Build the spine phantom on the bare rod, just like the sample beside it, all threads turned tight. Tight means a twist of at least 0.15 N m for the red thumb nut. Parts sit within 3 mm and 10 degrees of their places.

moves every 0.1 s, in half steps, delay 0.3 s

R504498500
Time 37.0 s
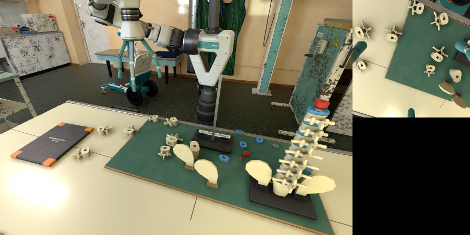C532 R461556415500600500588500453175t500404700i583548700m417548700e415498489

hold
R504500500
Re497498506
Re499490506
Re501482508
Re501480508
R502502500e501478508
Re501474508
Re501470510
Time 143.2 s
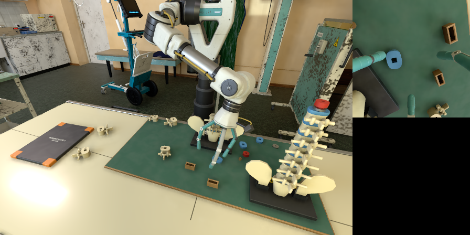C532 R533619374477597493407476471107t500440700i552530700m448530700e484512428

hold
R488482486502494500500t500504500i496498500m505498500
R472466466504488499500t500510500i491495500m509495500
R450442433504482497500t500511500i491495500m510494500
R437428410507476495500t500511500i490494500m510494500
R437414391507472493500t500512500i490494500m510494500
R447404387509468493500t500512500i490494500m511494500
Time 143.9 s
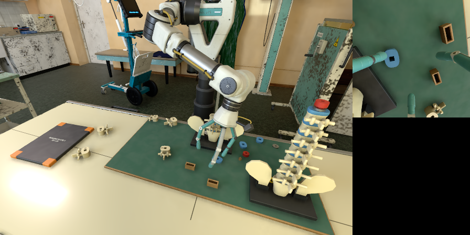C532 R530616371478597494408477468094t500447700i546527700m454527700e482510428

R485396395511458491500t500512500i489494500m511494500
R526398419512446487500t500511500i489494500m510494500
R572434475512438485500t500505499i495497499m505497499
R597478532510436485500t500509497i489494497m510494497
R589532579508442487500t500502499i498499499m501499499
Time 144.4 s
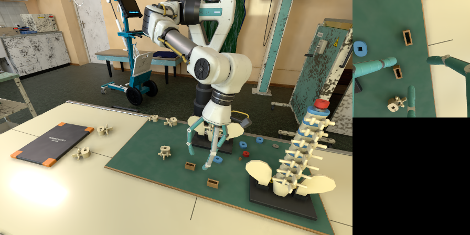C532 R521598350484599496417485447057t500466700i531518700m470517700e488506427

R567566607507450489500t500505499i494496499m505497499
R536592617505460489500t500498502i503501502m497502502
R518600617505466491500i502501501
R508588600503474490500
R504570579503480492500
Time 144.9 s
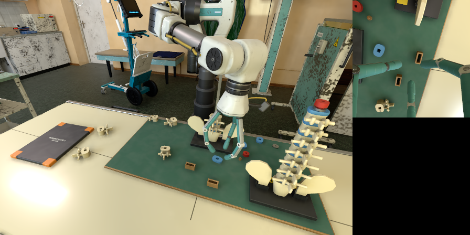C532 R537599359495600498443496418038t500474698i522513698m478513698e483508428

R502542549502488496500
hold
hold
hold
hold
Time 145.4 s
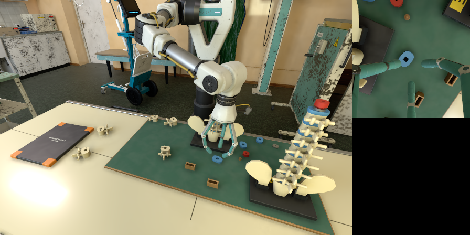C532 R538614376500600500457500410044t500472700i525514700m475514700e473515431

R506518503500512500500
R507538505500524500500
R507550505500528500500
R507550505500524500500
R506542503500516500500
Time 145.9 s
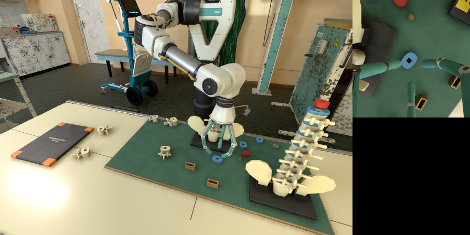C532 R539617376500600500453500412044t500472700i525514700m475514700e474516431

R504538502500510500500
R502524502
hold
hold
Rt500504500i497499500m503498500
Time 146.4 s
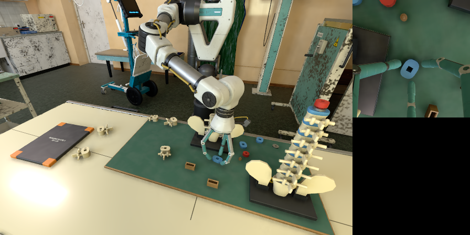C532 R539626377500600501443501418044t500472700i525514700m475514700e476522431

R502500500t500506500i496498500m504497500
Rt500506500i496498500
Rt500506500i496497500m505497500
Rt500506500i496497500
Rt500506500i496497500m505497500
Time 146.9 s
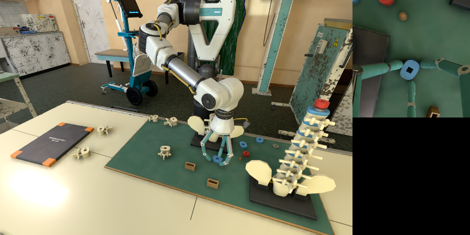C532 R539626377500600500443500418037t500477700i521513699m476513700e476522431

Rt500501499i500500499m502499499
Rt500506498i494496498m507496498
Rt500510496i488492496m512493496
Rt500513496i485490495m517491495
Rm516491495
hold
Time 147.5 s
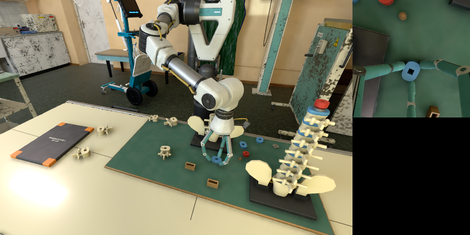C532 R539626377500600500443500418033t500481700i520512699m477513700e477522431

hold
R502478500
R502452500
R497412494
R491384489e479430491
R490360485500498500500
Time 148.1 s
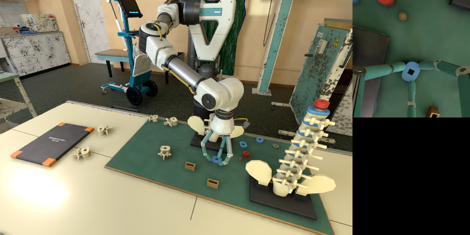C532 R540625377500600501443501418031t500482699i519512699m478513699e476521431

R493346489500496500500
R496340498
R499338506500494502500
R502338516502494502500
R505340523502492502500
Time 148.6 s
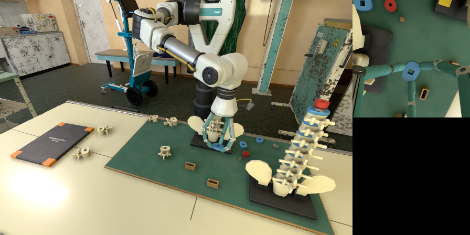C532 R538601374501600500444500417031t500482699i519512699m478513699e471505430

R506342533502492500500
R509344541500492500500
R508348553500490500500t500511497i486489495
R506352565502488500500
R502366583502486500500
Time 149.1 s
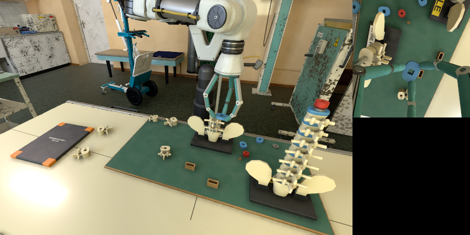C532 R538569378500600500448500415031t500482699i519512699m478513699e467487432

R496386594502486500500e464432532
R491420594502486502500e460450531
R488452581502488502500
R491478553
R497492528502496500500
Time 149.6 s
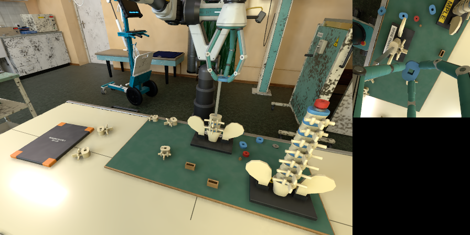C532 R538540394500600500456500410031t500481699i519511699m479513699e460473438

hold
hold
Ri485490495m514490496
hold
hold
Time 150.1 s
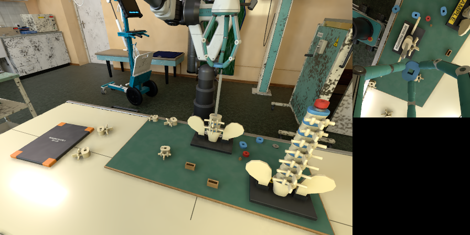C532 R536538401500600501459500409031t500481699i519511699m479513699e457471440

hold
R504500500
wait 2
R516502514
R529508528500502500500
R532512532
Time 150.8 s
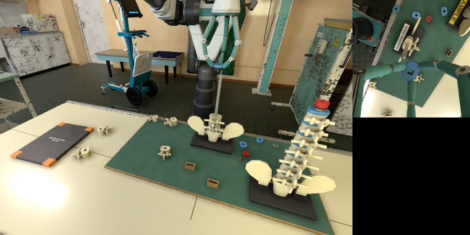C532 R536538401500600501459501409031t500481699i519511699m478512700e457471439

R527518525
R516522514498502500500
R507528507
R503532504
R504532502
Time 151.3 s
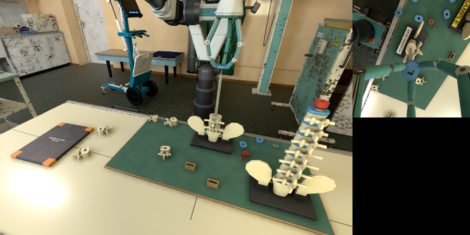C532 R541541405500600500458500409031t500481699i519511699m478512700e459472438

R504532500
R504530500
R502522502
hold
hold
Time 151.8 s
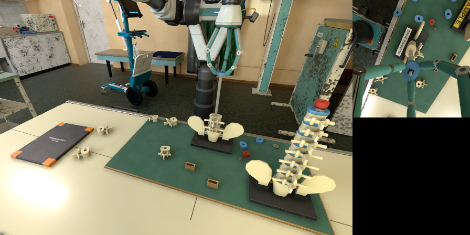C532 R541547406500600500458500409031t500481699i519512699m478512699e458475438

hold
hold
R506522503491500505500t500510497i489490496m513492496
R505548507481500510500t500509498i490491497m511493497
R509574509470500514500t500508498i491492497m510494497
R509588511464500516500t500508498i492493497m509494497
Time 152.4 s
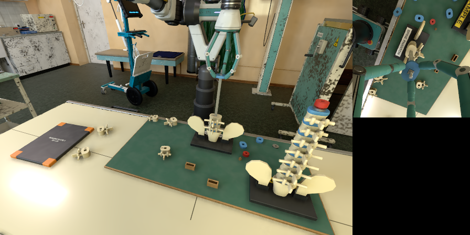C532 R541549406500600500458500409031t500481699i519512699m478512700e458476437

R509596511462500517500t500507498m508494497
R509602511462500517500e547500482
R507608509468500514500i492494497
R507608509476500511500m508494498
R505600505i493494498m508494498
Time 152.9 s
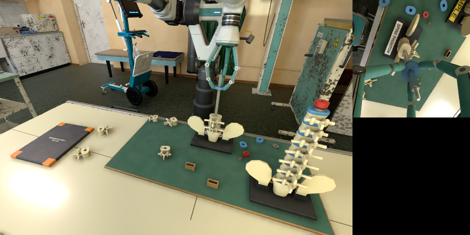C532 R541564406490597479459477412032t500481699i519511699m478513699e464476435

R504584502
R502564502t500506499m508493498
R502546502t500505499i495495498m506495498
R502528502t500502500i498498500m502498500
Rt500499500i501500500m499500500
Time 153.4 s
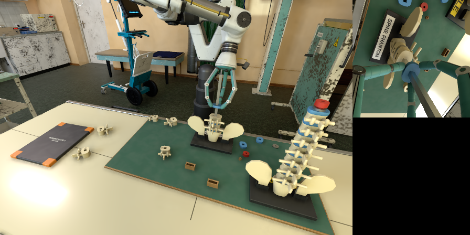C532 R541584406484593467461463416032t500481699i519512699m477514700e471483431

Ri501501500m499501500
Rt500498500i502501500m498501500
Rt500497500m498501500
Rt500493500i505502500m495502500
Rt500493500i504502500m497501500
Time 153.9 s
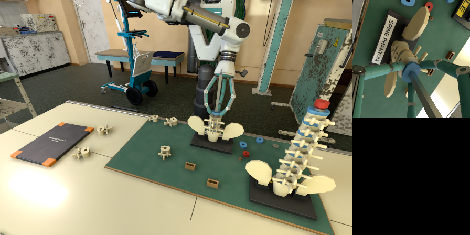C532 R541589406484593467461463416036t500479700i520513700m476515700e472485431

Rm499500500
Rm502498500
hold
hold
R500498500
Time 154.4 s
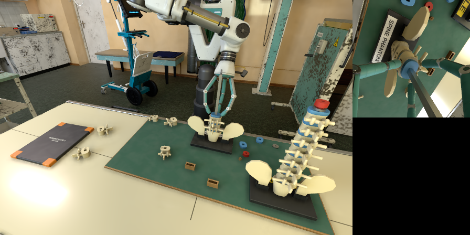C532 R541589406484593467461463416046t500471700i525515700m473515700e471485431

hold
R498498500
hold
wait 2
R502474500500504498500
R502442500499514494500
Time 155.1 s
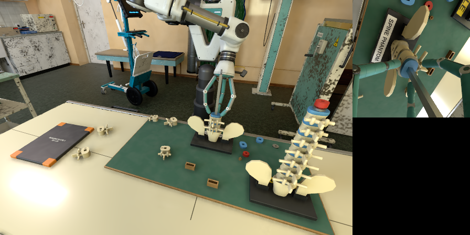C532 R540589406484593467461463416046t500471700i525515700m474515700e471485431

R502400500498534484500
R500368500499554474500
R500344502500570466500
R498332502500576464500
R493328505502578466500
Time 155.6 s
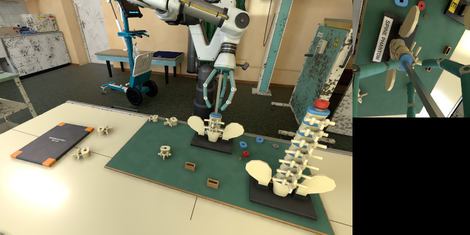C532 R540576406486594468446466423046t500471700i525515700m474515700e467480433

R485328508504578468500e448434546
R462336513506578468500e435438556
R437350518506580468500t500498500i502501500m499501500
R400386526508580469500t500496500i503501500m498502500
R367426530510580471500
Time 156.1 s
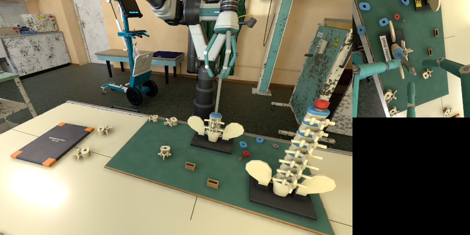C532 R538543407494597475408485463046t500471700i525515700m474515700e456467442

R345470531511578473500
R335502530511576475500
R335524530513576477500e370550627
R338538526515578480500
R340544525517578480500
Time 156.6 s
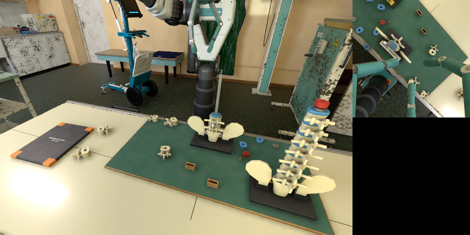C532 R513528413503598482402506517052t500467700i528516700m472517700e430467461

R342552525517580480500
R342558523519582480500
R342562523520584482500
R344566521522584483500e454554613
R346572519524586485500
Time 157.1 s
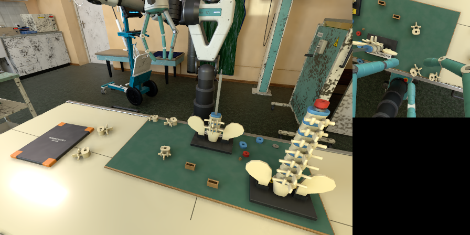C532 R480538418511599489427515567052t500467700i528516700m472517700e410479487

R348576520526588485500
R353582518528588485500
R355586518530590488500
R359594517531588490500
R365598518531588492500
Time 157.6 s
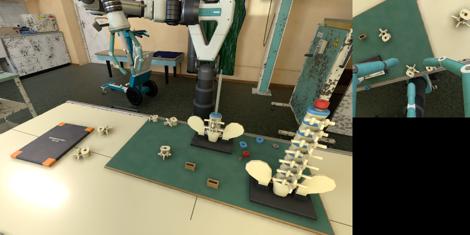C532 R449552422519598497480506598052t500467700i528516700m472517700e402490506

R369606516533588492500e497530510
R375614515535588494500
R381622514537586494500
R394632511537582496500
R406638511536578498500
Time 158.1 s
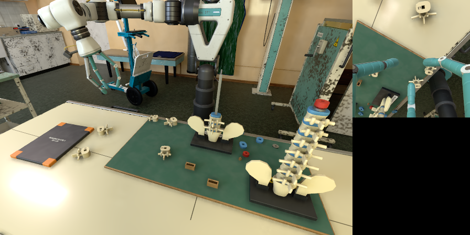C532 R422573426528596506540483590052t500467700i528516700m472517700e401497511

R422646509534570500500
R438646509530562502500
R457630505524548503500
R471602505518536504500
R488562503510522503500
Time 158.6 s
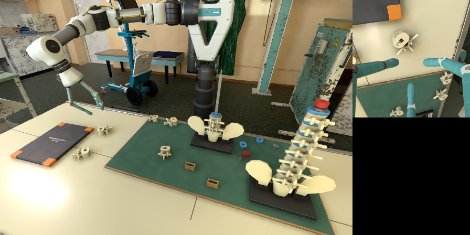C532 R403601428536592513578462550052t500467700i528516700m472517700e403508501

hold
R502506502
hold
hold
hold
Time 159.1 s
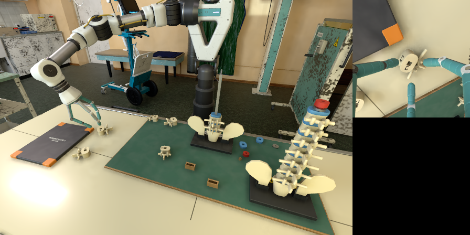C532 R399615428537592514585460534052t500467700i528516700m472517700e405515495

hold
R502494502
hold
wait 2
R514514504500498500500
R524532505
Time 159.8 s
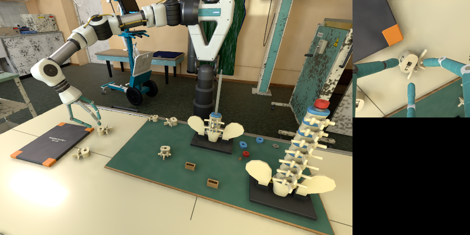C532 R399615429537592514585460534052t500467700i528516700m472517700e405514496

R527544507500496500500e507520489
R524544505e508520487
R516540504
R510536503
R506524503
hold
